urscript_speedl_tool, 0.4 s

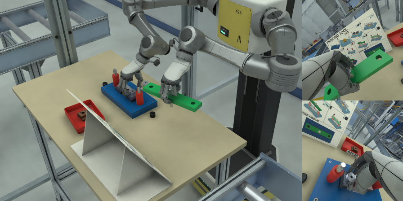R -135 911 1321, 0 100 0, -96 0 -29, 29, tips 15 26 134, 26 71 135, 6 73 136, -11 44 64. L 34 789 1095, 0 100 0, 63 0 78, 41, tips 14 -21 134, 25 -78 135, 6 -78 135, -11 -47 60. Base. Camera 986, -3 59 81, 100 5 0

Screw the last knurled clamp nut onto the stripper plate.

speedl(in_tool([-0.029, -0.020, -0.047, 0.00, 0.00, -0.09]), a=5) # right
rq_move(151) # right
set_thumb([-0.001, -0.003, 0.000]) # right
set_index([0.000, 0.010, 0.000]) # right
set_middle([0.003, 0.009, 0.000]) # right
set_ring([0.000, 0.000, 0.012]) # right
speedl(in_tool([0.000, 0.000, 0.000, 0.00, 0.00, 0.00]), a=5) # left
rq_move(190) # left
set_thumb([0.000, 0.000, 0.000]) # left
set_index([0.000, 0.000, 0.000]) # left
set_middle([0.000, 0.000, 0.000]) # left
set_ring([0.000, 0.000, 0.000]) # left
set_base([0.000, 0.000, 0.000])
